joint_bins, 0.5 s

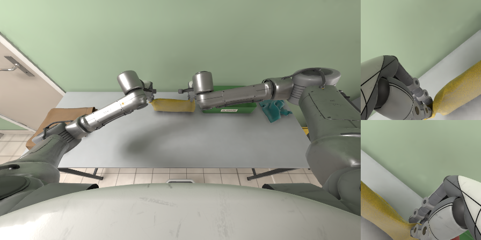R joints 68 45 -86 120 31 -78 96, 607 -63 975, 1 0 -100, 100 7 1, 0, tips 17 39 135, 28 54 136, 7 57 136, -11 51 132. L joints 35 42 -46 123 23 -88 60, 605 171 976, 1 0 -100, -100 7 -1, 1, tips 17 -39 135, 26 -53 136, 7 -59 137, -12 -51 132. Torso joints 810. Base. Head 0 57. Camera 126 1 1494, 54 0 -84, 0 -100 0

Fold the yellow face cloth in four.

109 124 116 137 100 121 142 0 128 128 128 128 128 128 128 128 128 128 128 128 103 128 117 138 102 136 134 0 128 128 128 128 128 128 128 128 128 128 128 128 128 128 128 128 128 128
